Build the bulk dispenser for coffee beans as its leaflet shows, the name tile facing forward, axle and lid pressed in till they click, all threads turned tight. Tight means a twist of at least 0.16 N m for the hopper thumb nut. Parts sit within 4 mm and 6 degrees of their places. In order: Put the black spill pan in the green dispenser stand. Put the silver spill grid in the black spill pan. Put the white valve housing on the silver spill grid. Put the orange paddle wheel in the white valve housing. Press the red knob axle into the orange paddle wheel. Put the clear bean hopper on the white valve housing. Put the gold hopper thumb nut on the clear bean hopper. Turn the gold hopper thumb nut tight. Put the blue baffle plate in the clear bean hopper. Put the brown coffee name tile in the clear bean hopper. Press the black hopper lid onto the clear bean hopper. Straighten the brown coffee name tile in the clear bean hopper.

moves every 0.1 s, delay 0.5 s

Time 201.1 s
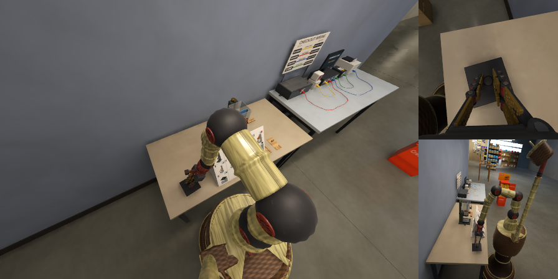C554 R467733325456588485467500594024e513573309

R501498500
R502494500
R502482500500502500500
R502468501500504500500
R503453502500507500500
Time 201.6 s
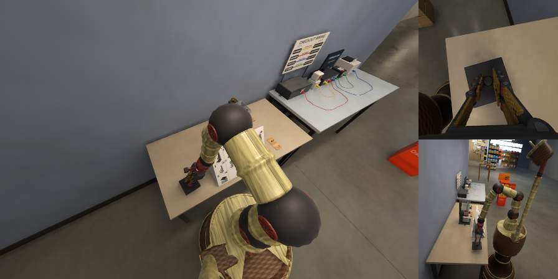C554 R467727325456589485467500594024e514567307

R505443505500511500500
R508436509500515500500
R511435513499517500500
R513436517499518500500
R516440521499518500500
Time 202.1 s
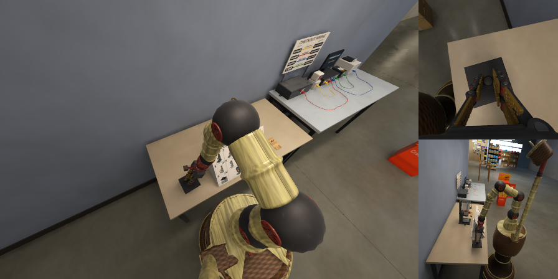C554 R468718325455589487471500596024e517562303

R518444523499517500500
R520448524499516500500
R522452526500516499500
R525454530500517499500
R528455535500517500500
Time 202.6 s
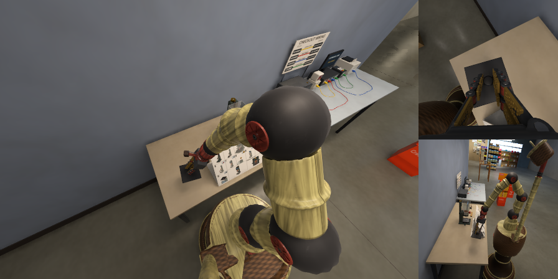C554 R472687332453588500499499600024e529540283

R532456539500518500500
R535459542500519499500
R537462544500519499500
R538467546500519499500
R540470548500519499500
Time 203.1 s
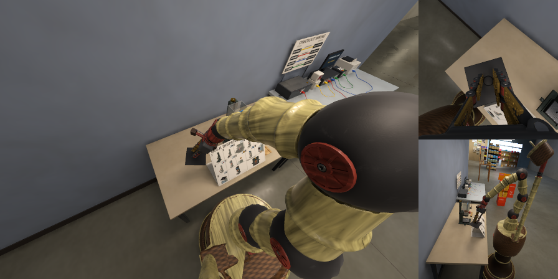C554 R483662345455588513528500596024e539530266

R541474549501519499500
R542477550501519500500
R543480551501519500500
R544484552501520499500
R545488552501520499500
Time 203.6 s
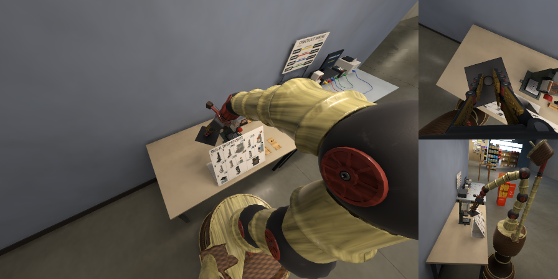C554 R501643367462588526557500582024e541527261

R544492551501519499500
R544496550501519499500
R542500549501518499500
R540505546501517499500
R536511542501515499500
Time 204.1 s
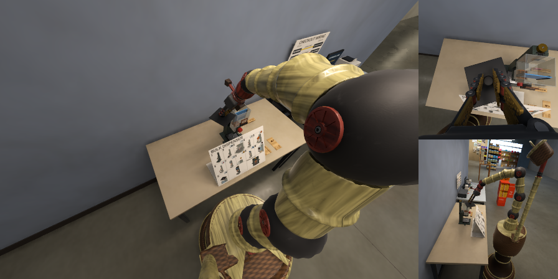C554 R522634392472588537581500559024e541527270

R530517535501511499500
R523521526501507500500
R514522515501504500500
R507518506
R501509501
